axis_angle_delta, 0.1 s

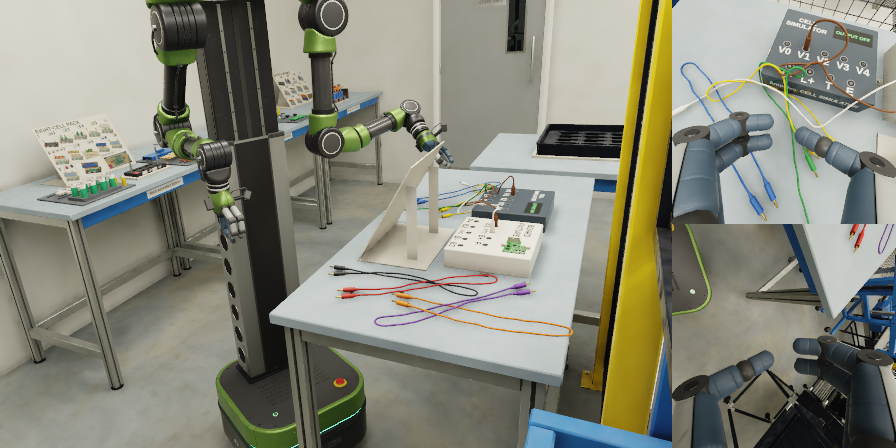R 258 -221 962, 55 0 -84, 84 0 55, 18, tips 0 -19 130, 12 17 131, -12 17 131. L 253 581 1004, 48 45 -76, 67 -74 -1, 21, tips 0 19 130, 12 -18 131, -12 -18 131. Base. Camera 1527 -695 1505, -79 50 -36, 55 83 -7

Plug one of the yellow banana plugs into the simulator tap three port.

right position: 0.0 0.0 0.0; gripper: 1.9; thumb: 0.0 0.0 0.0; index: 0.0 0.0 0.0; middle: 0.0 0.0 0.0
left position: -1.6 -0.8 -0.5; rotation: -0.44 0.11 0.89 2.6; gripper: 2.1; thumb: 0.0 0.0 0.0; index: 0.0 0.0 0.0; middle: 0.0 -0.1 0.0
base: 0.0 0.0 0.0
